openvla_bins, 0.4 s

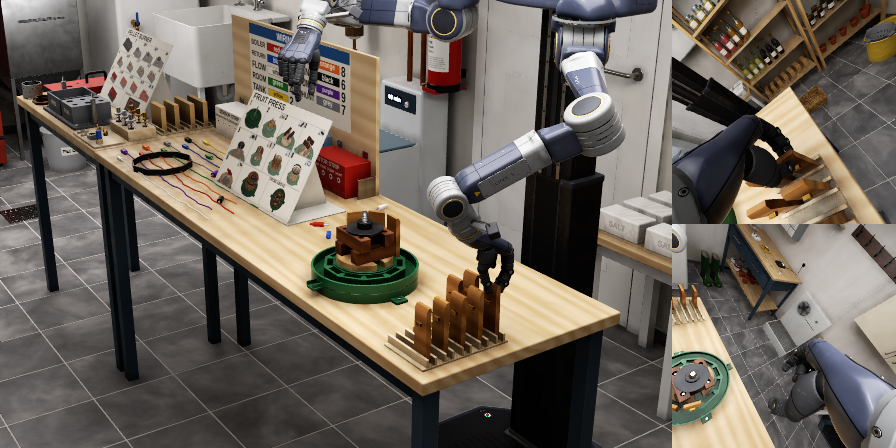R -69 -294 2215, 1 93 37, -45 34 -83, 28, tips 15 17 125, 15 77 125, 6 44 74, -10 40 66, -21 39 60. L 316 125 1994, 1 93 37, -84 21 -50, 7, tips 16 -36 124, 24 -58 125, 7 -57 125, -10 -40 58, -21 -41 53. Base. Camera 979, -1 -93 -37

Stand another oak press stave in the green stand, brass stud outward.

128 128 128 128 128 128 74 128 128 128 128 128 128 128 128 128 128 128 128 128 128 128 128 101 117 128 128 128 0 128 128 128 128 128 128 128 128 128 127 127 126 128 127 127 128 128 128
